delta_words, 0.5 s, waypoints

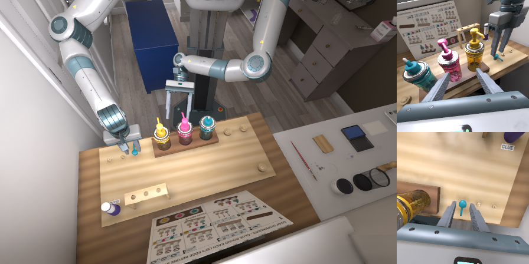R -254 761 330, 0 100 0, -96 0 -28, 42. L -59 701 474, -7 53 -84, -100 1 8, 82. Base. Camera 1656, 5 87 49, 100 -5 0

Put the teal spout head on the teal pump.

R right 1 down 24 away 1 tipaway 0 L right 0
